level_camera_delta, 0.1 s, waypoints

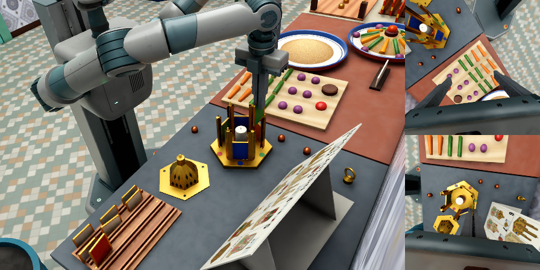R 113 587 766, 0 100 0, 81 0 -59, 3. L 156 553 1078, 0 100 0, -48 0 88, 128. Base. Camera 794, -5 67 74, 100 8 0

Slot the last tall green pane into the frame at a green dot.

R499529500500498501497 L500500500 B500500500
